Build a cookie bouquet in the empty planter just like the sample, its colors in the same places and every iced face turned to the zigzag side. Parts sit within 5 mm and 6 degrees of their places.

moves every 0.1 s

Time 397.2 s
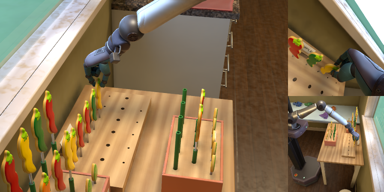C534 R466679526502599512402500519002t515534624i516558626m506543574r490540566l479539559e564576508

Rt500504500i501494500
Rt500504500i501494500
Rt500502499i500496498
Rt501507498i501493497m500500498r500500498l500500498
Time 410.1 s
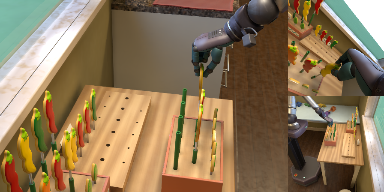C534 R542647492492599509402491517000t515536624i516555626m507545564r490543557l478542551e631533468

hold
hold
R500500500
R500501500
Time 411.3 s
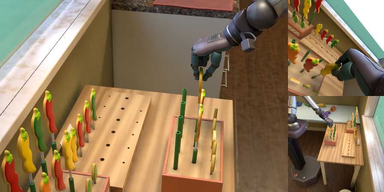C534 R542650492492599509402491517000t515536624i516555626m507545564r490543557l479541552e629536464

hold
hold
hold
R501508500501502501500
R501516500501504501500
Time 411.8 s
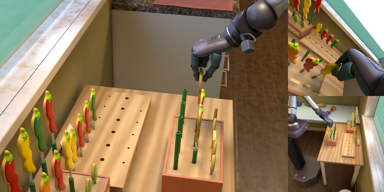C534 R542652492492599510402490518000t515536624i516555626m507545564r490543557l479541552e629537463

R500520499501505501500
R499518499501504500500
R499513500500502499500
R501509501
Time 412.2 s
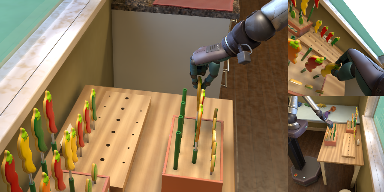C534 R542657491492599511403490521000t515536624i516555626m507545564r490543557l479541552e626543455

R506505502500500502500
R511502501500500506500e517522472
R512500501500500506500e521524471
R509499501500500505500e517520477
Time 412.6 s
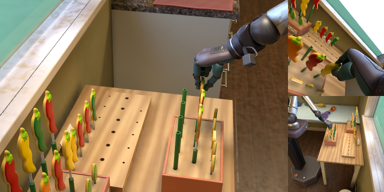C534 R544658491489599511403486522000t515536624i516555626m507545564r490543557l479541552e629548450

Re509512487
hold
R502500501
Rt502507498i502491497
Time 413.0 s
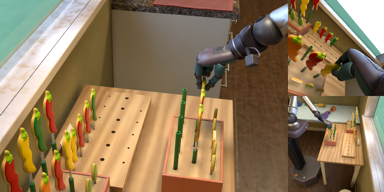C534 R544658492486598511404484522000t515536624i516555626m507545564r490543557l479541552e631551446

hold
hold
Rt500504499i500496499
Rt499500500i499500500
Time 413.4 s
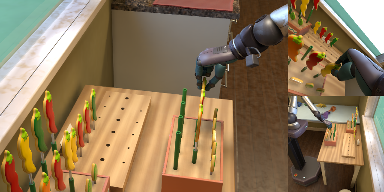C534 R545658492486598511404484522000t515536624i517555626m507545564r490543557l479541552e632551446

Rt499498500i499502500
Rt500496500i500504500
Rt500490500i499512499m500500502r500499502l500500502
Rt501490500i499511499m500498504r500498503l500499502
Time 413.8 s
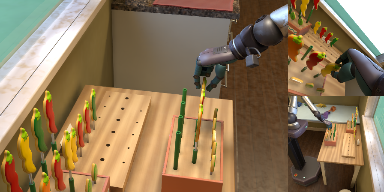C534 R545658492486598511404484522010t514529624i516563626m507545565r490542558l478541553e632551446

Rt500496500i499507499m500499503r500497504l500498505
Ri500501500m500498505r500497504l500499503
R501494501l500500503
R501485501t500501500i500499500m500499504r500500502
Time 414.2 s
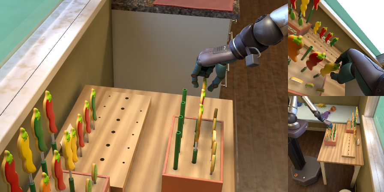C534 R545657491486598511404484522012t515527624i515567626m507542571r490539563l478540557e632550446

R500471501r500500502l501500502
R500457501m499500502
R494448500499500500500m499501502r500501501
R484445499498500499500r500501501l500500501
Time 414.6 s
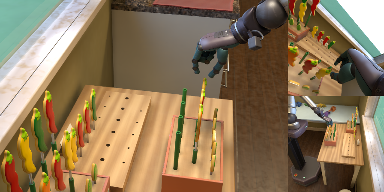C534 R544644491486598511404484522012t515527624i515567626m506542573r490539565l479539559e637538458

R470455497496499498500m500501501r500501501
R454474494496499498500m500501501r500501501
R443494493496499498500
R438511491496499498500
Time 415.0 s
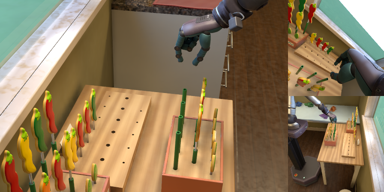C534 R532636490488599507403487521012t515527624i515567626m506543574r490540566l479539559e630529477

R437522490495499498500
R437527491495499498500
R437529491494500498500
R437529491494500498500
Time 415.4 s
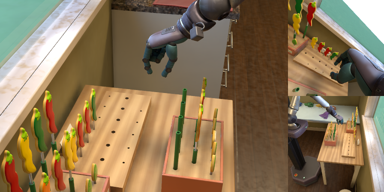C534 R509645486492600502403492521012t515527624i515567626m506543574r490540566l479539559e609534480

R437529491494499499500
R437529491495499499500
R437529491495499499500
R438530490495499498500
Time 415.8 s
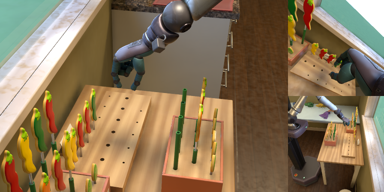C534 R491653483493600497402494520012t515527624i515567626m506543574r490540566l479539559e589545487

R438530490495499498500
R438530490495499498500
R441528491495499499500
R448525493496499499500
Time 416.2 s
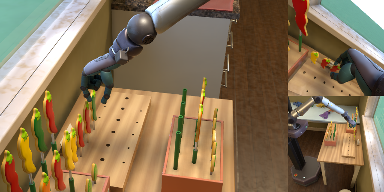C534 R470662480496600492402498519012t515527624i515567626m506543574r490540566l479539559e573562495

R459520494496500499500
R470515495
R481510497
R490505498
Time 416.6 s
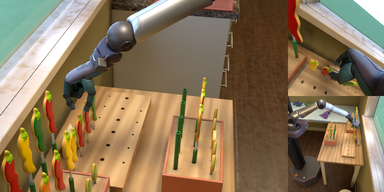C534 R458668478498599488402500519012t515527624i515567626m506543574r490540566l479539559e565576498

hold
hold
hold
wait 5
R503502500
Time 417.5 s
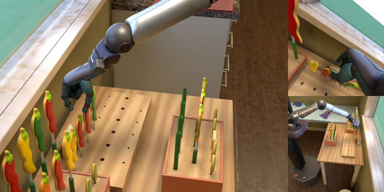C534 R457668478497599488402500519012t515527624i515567626m506543574r490540566l479539559e565578498

R503506500500499499500
R503513500
R502519501
R501523501
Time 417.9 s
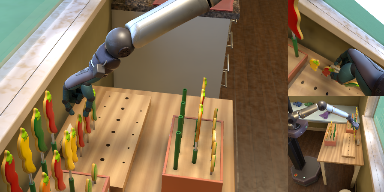C534 R458672478498599488402501519012t515527624i515567626m506543574r490540566l479539559e564580498

R500522501
R501517501
R501511501
hold
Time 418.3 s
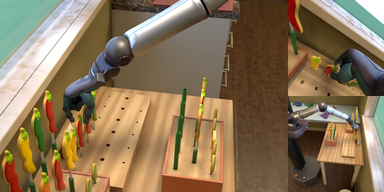C534 R457678478499599488402501519012t515527624i515567626m506543574r490540566l479539559e563584498

hold
hold
hold
Rt500505500i500495500
hold
